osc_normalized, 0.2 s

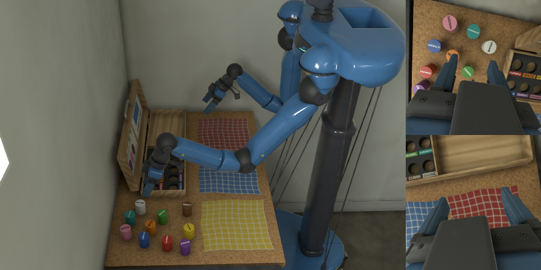R 436 -251 1002, 57 0 -82, 0 -100 0, 94. L 680 316 1011, 37 1 -93, 0 -100 -1, 54. Base. Camera 513 1513 2154, -3 -80 -60, -100 3 1

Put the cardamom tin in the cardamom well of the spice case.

[0.000, 0.000, -0.109, 0.000, 0.000, 0.000, -1.00, 0.000, 0.001, -0.118, 0.000, 0.000, 0.000, -0.15, 0.000, 0.000, 0.000]
